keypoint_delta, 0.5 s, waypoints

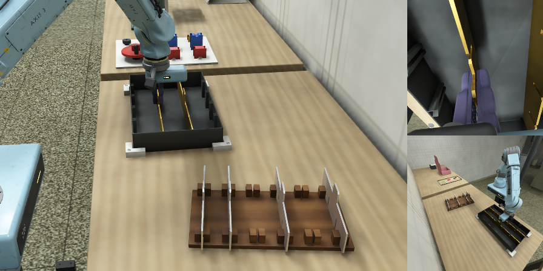R -119 582 1223, 0 100 0, 99 0 15, 2. Base. Camera 635, 0 49 87, 100 -1 0

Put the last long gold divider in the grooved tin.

R500500500480500497519500503 B500500500
